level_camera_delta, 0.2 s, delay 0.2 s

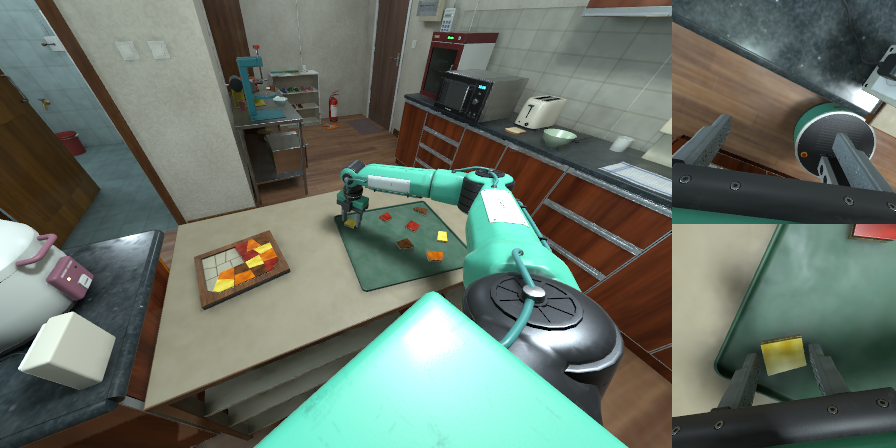R 62 583 660, 1 100 0, 82 0 -58, 53. L -638 372 -14, 0 100 0, 79 0 61, 110. Base. Head -37 42. Camera 1429, 0 67 74, 100 0 0

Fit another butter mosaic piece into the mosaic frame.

R500500500500500500457 L500500500 B500500500
